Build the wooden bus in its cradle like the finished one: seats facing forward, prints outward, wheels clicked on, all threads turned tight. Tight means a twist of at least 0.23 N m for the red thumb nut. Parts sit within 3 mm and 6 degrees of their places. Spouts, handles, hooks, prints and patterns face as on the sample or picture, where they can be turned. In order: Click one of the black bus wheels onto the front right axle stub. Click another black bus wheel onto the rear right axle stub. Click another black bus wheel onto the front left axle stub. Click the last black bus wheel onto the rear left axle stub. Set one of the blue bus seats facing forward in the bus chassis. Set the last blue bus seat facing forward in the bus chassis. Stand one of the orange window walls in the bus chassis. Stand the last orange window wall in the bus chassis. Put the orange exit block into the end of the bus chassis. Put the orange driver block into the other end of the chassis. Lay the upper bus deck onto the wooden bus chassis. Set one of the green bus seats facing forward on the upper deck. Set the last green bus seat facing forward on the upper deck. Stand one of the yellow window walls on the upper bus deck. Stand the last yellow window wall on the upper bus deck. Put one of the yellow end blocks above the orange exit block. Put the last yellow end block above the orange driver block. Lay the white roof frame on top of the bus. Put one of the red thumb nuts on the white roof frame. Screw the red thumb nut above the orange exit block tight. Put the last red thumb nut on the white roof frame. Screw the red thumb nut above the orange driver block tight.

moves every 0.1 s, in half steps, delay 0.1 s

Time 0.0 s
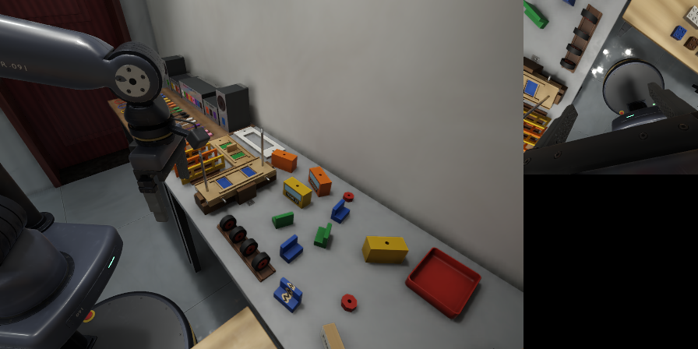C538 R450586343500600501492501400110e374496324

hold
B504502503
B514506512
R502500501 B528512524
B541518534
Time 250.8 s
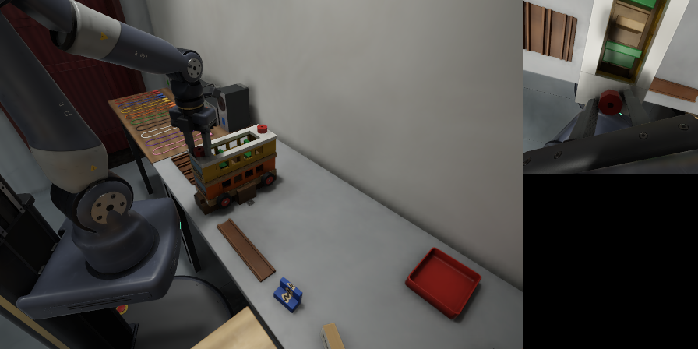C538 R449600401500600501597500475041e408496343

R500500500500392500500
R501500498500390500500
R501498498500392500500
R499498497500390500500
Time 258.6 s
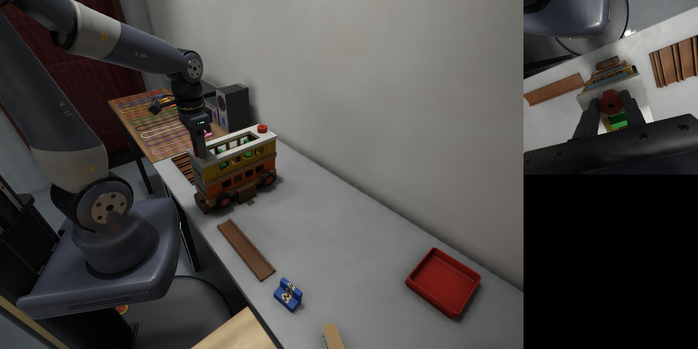C538 R449600401500600501443499582031e408496343

R500500500500498500500
hold
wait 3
R501500498500532500500
R501500498500566500500
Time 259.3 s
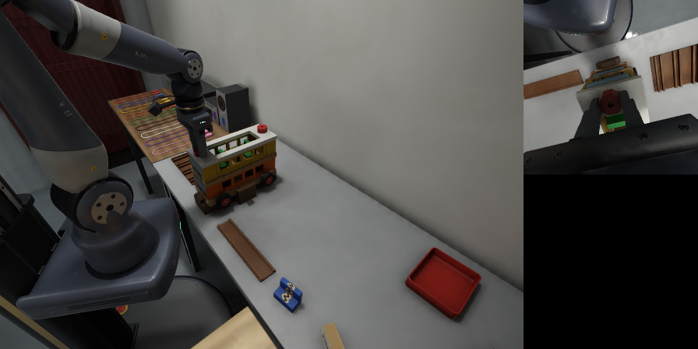C538 R449600401500600501441499581030e408496343

R500500500500588500500
R500500500501602498500
R500500500501610498500
R500500500500612500500
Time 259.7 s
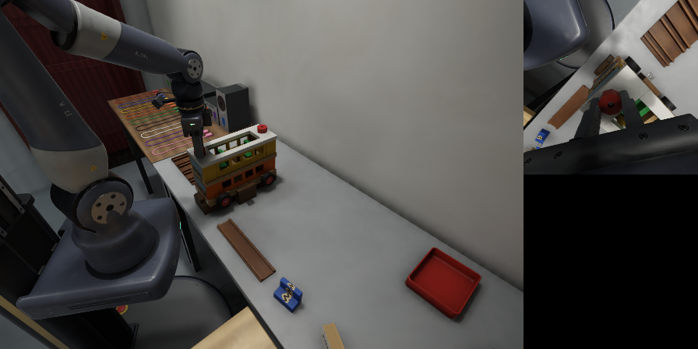C538 R449600401500600501495499600030e408496343

R500500500500610500500
R500500500501612498500
R500500500501612498500
R500500500500612500500
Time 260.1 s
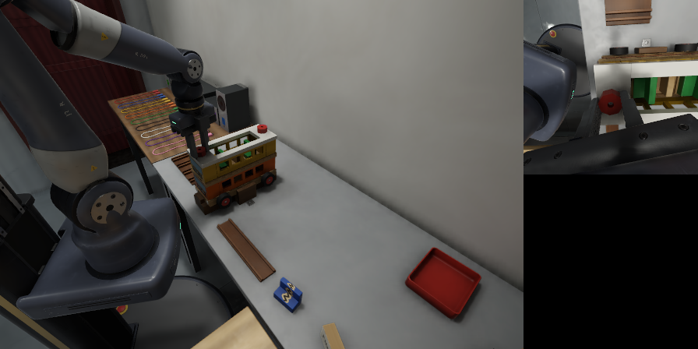C538 R449600401500600501571500570030e408496343

R500500500500612500500
R500500500500612500500
R500500500500612500500
R500500500500612500500
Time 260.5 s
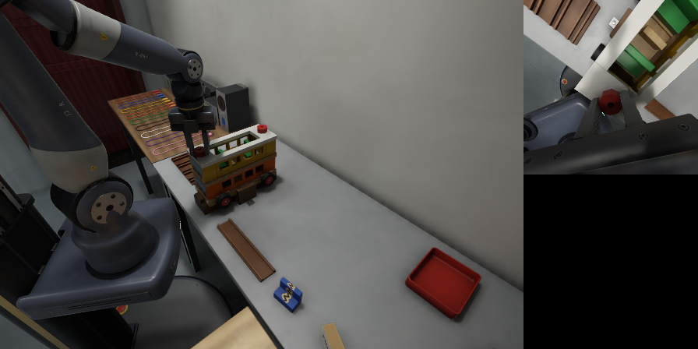C538 R449600401500600501600500494030e408496343

R500500500500612500500
R500500500500612500500
R500500500500610500500
R501500498500612500500
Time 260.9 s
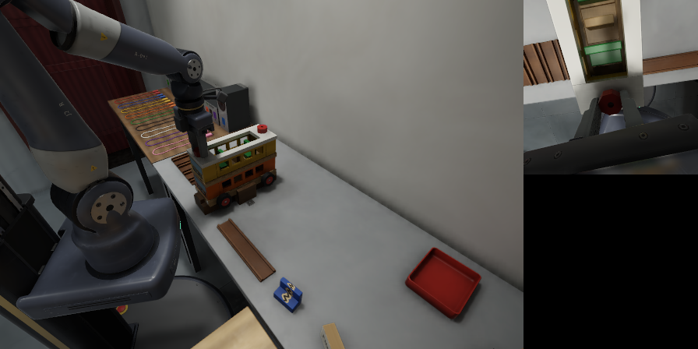C538 R449600401500600501562501422030e408496343

R501500498500612500500
R501500498500612500500
R501500498500612500500
R501500498500612500500
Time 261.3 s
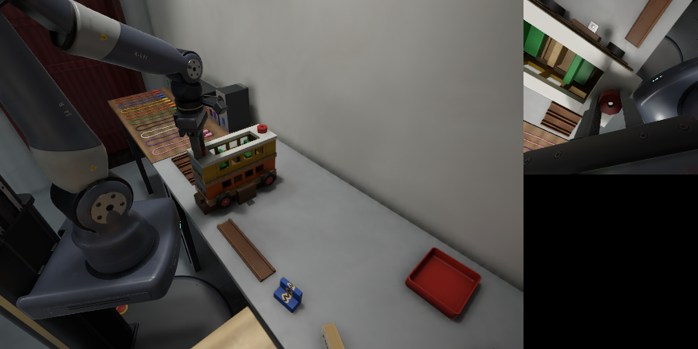C538 R449600401500600501485501401030e408496343

R501500498500610500500
R501500498500612500500
R501500498500612500500
R501502498500612500500
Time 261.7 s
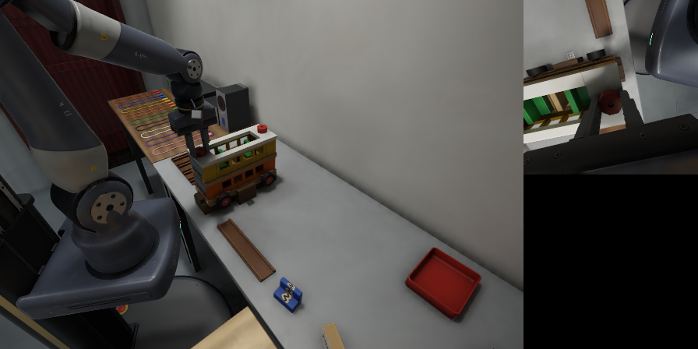C538 R449600401500600501416501445030e408496343

R501502498500612500500
R501502498500606500511
R501500498500574500500
hold
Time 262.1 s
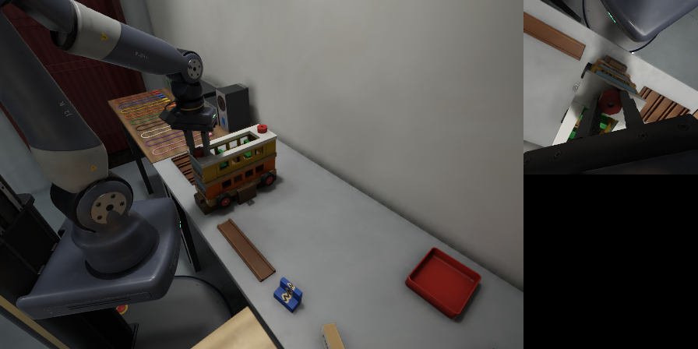C538 R449600401500600501403500524035e408496343

R498500499500466500500
R498500499500416500500
R501500498500392500500
R501500498500388500500
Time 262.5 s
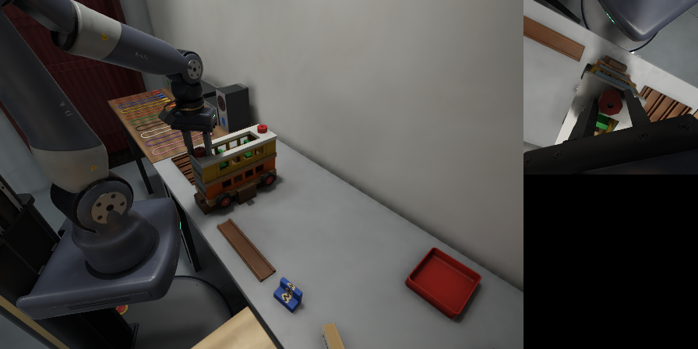C538 R449600401500600501400500497041e408496343

R501500498500390500500
R498498499500390500500
R500498500500390500500
R501500498500388500500
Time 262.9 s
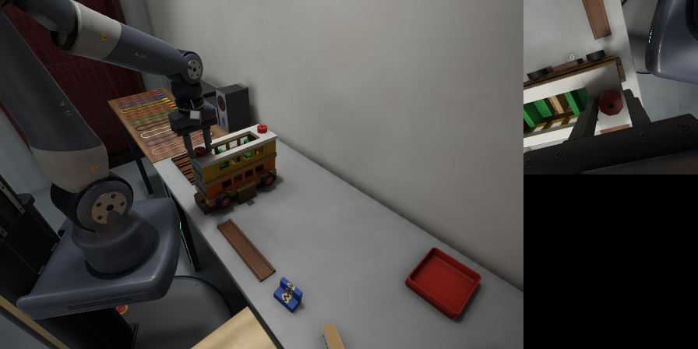C538 R449600401500600501435501424041e408496343

R501500498500390500500
R499500497500390500500
R500500500499388502500
R501498498499388502500
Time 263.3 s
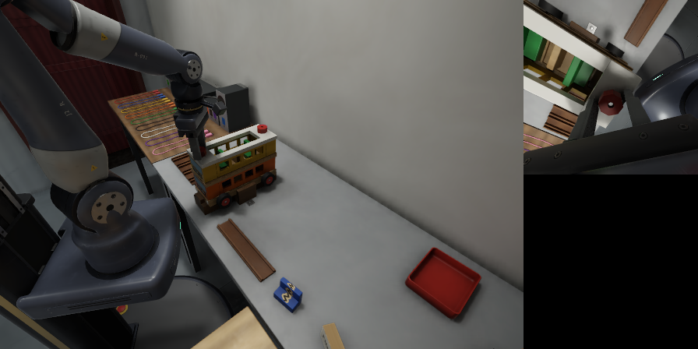C538 R449600401500600501501501400041e408496343

R501498498500390500500
R499500497500390500500
R498500499500390500500
R500500500500388500500
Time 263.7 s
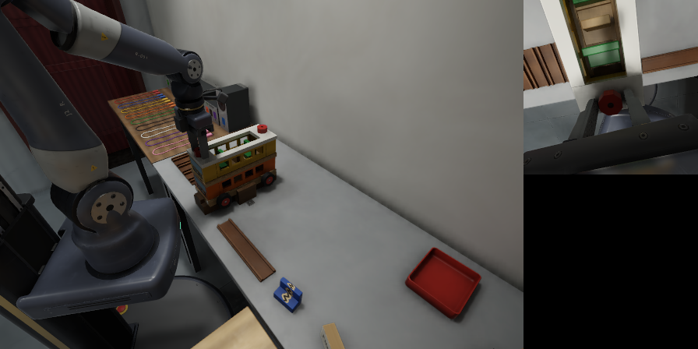C538 R449600401500600501574501433041e408496343

R501500498500390500500
R501500498500390500500
R501498498500390500500
R500498500500396500480
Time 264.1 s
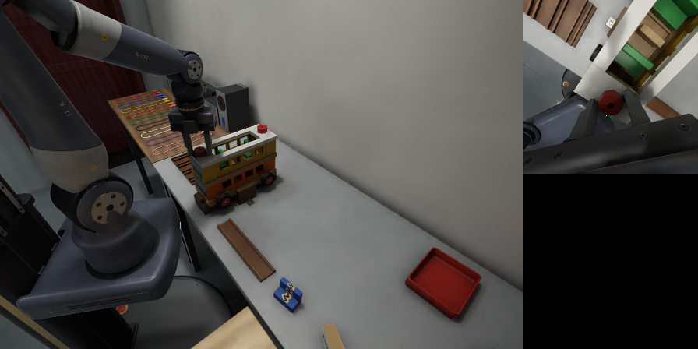C538 R449600401500600501600500510041e408496343

R498500499500428500500
R499500497500464500500
R501500498500486500500
hold
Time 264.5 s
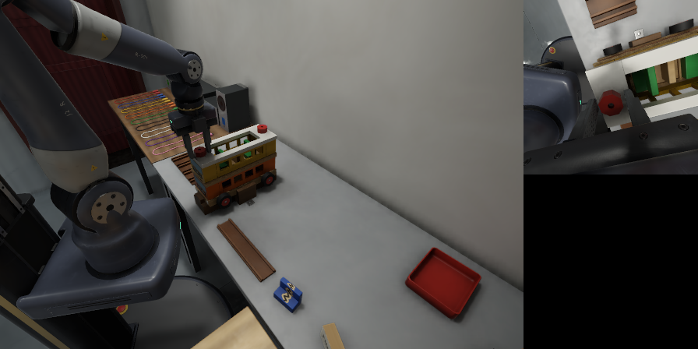C538 R449600401500600501580500560041e408496343

hold
hold
hold
hold
R501498498500532500500
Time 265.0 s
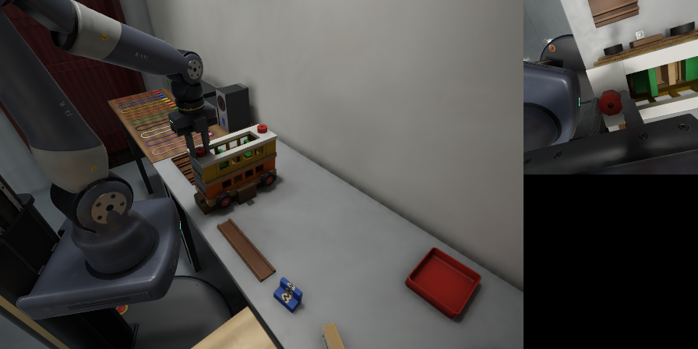C538 R449600401500600501579500561030e408496344

R501500498500566500500
R501500498500590500500
R501500498500604500500
R501500498500610500500
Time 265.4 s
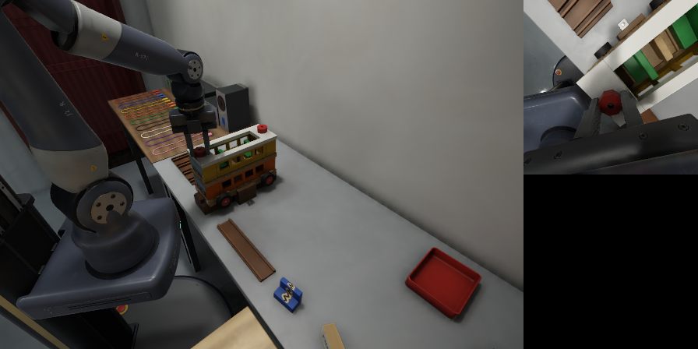C538 R449600401500600501599500514030e408496344

R501500498500610500500
R501500498500610500500
R500500500500612500500
R500500500500612500500
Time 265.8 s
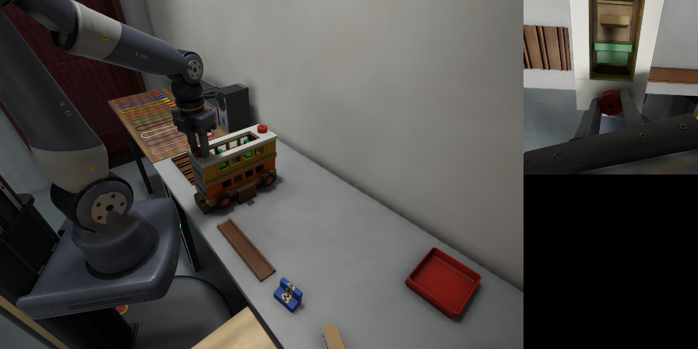C538 R449601401500600501577501437030e408496344

R501500498500612500500
R501500498500612500500
R500500500500612500500
R500500500500612500500
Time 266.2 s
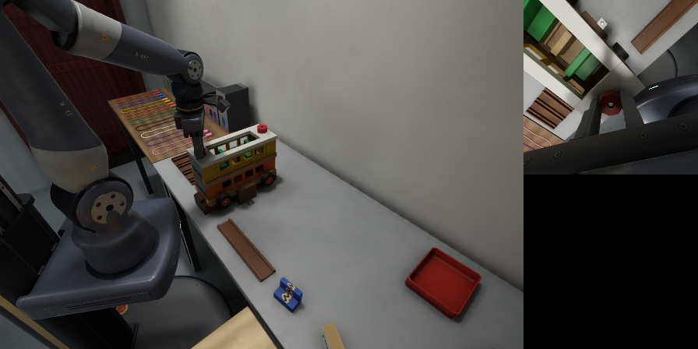C538 R449601401500600501505501400030e408496344

R500500500500612500500
R500500500500612500500
R500500500500608500500
R500500500500588500500
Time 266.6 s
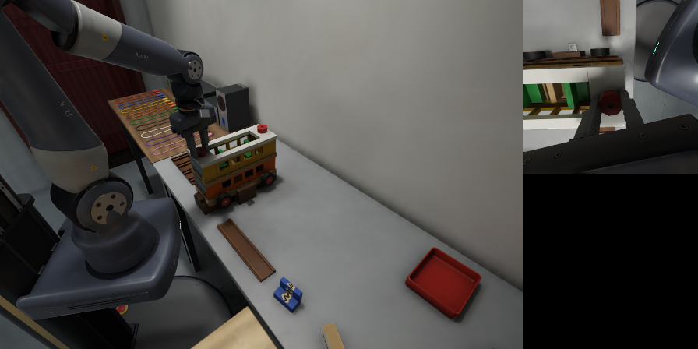C538 R449601401500600501429500429030e409496344

R500500500500564500500
R501500498500546500500
R501500498500534500500
R501500498500520500500
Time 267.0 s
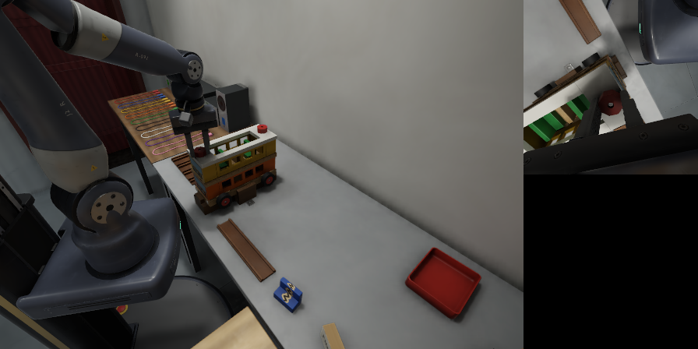C538 R449601401500600501406500465030e408496344

hold
R501500498500496500500
R501500498500496500500
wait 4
R500500500500512500500
R500500500500524500500
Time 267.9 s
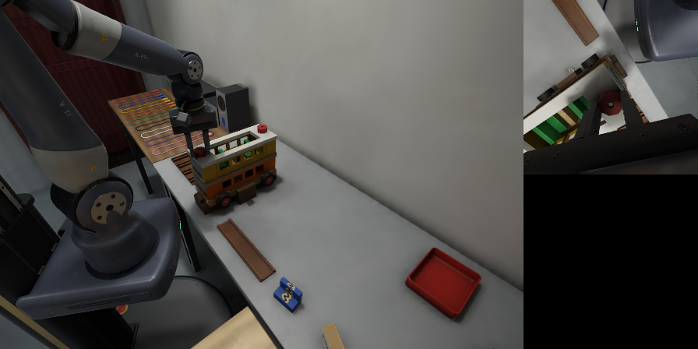C538 R449601401500600501405500468030e408496344

R501500498500522500500
hold
hold
R501500498500506500515
